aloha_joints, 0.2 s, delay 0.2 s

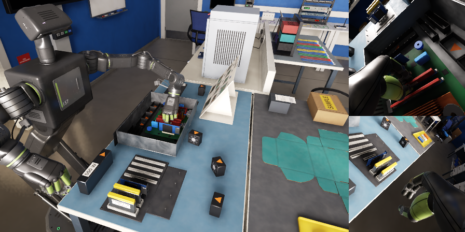R joints 113 104 -93 126 92 -71 7, 350 -403 193, 1 0 -100, 96 26 1, 21, tips 15 28 124, 23 65 125, 6 64 125, -10 40 66, -22 39 59. L joints 76 54 -81 90 107 -71 -59, 473 233 47, 0 13 -99, 0 99 13, 0, tips 14 -40 124, 23 -54 125, 6 -54 125, -11 -43 56, -22 -42 51. Torso joints 418. Base. Camera 789 -716 745, -24 80 -56, 95 30 3
[1.330, 0.944, -1.419, 1.571, 1.868, -1.242, -1.038, 0.00, 0.014, -0.040, 0.124, 0.023, -0.054, 0.125, 0.006, -0.054, 0.125, -0.011, -0.043, 0.056, -0.022, -0.042, 0.051, 1.974, 1.821, -1.631, 2.191, 1.602, -1.244, 0.125, 0.22, 0.015, 0.028, 0.124, 0.023, 0.065, 0.125, 0.006, 0.064, 0.125, -0.010, 0.040, 0.066, -0.022, 0.039, 0.059, 0.418, 0.000, 0.000, 0.000]

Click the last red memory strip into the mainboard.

[1.332, 0.939, -1.418, 1.568, 1.865, -1.243, -1.035, 0.04, 0.015, -0.036, 0.124, 0.024, -0.057, 0.125, 0.006, -0.057, 0.125, -0.010, -0.043, 0.056, -0.022, -0.042, 0.051, 1.935, 1.726, -1.686, 2.148, 1.673, -1.147, -0.026, 0.15, 0.016, 0.035, 0.123, 0.023, 0.062, 0.125, 0.006, 0.062, 0.124, -0.010, 0.040, 0.065, -0.021, 0.039, 0.059, 0.418, 0.000, 0.000, 0.000]
